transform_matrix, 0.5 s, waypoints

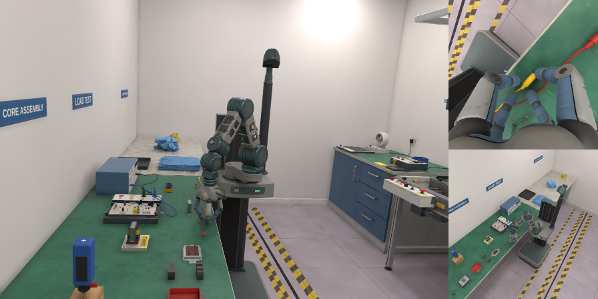R 390 -182 25, -9 1 -100, -8 -100 0, 24, tips 0 -22 158, 43 0 157, 0 22 157, -32 0 157. Base. Camera 1808 -324 607, -97 14 -18, 13 99 6
matrix: 0.993 -0.076 -0.088 0.390 -0.075 -0.997 0.008 -0.182 -0.088 -0.001 -0.996 0.025; gripper: 0.024; thumb: 0.000 -0.022 0.158; index: 0.043 0.000 0.157; middle: 0.000 0.022 0.157; ring: -0.032 0.000 0.157
base: 0.000 0.000 0.000

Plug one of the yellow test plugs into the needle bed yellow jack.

matrix: 0.993 -0.076 -0.089 0.390 -0.076 -0.997 0.008 -0.181 -0.090 -0.001 -0.996 0.020; thumb: 0.000 -0.020 0.158; index: 0.043 0.000 0.158; middle: 0.000 0.021 0.158; ring: -0.033 0.000 0.157
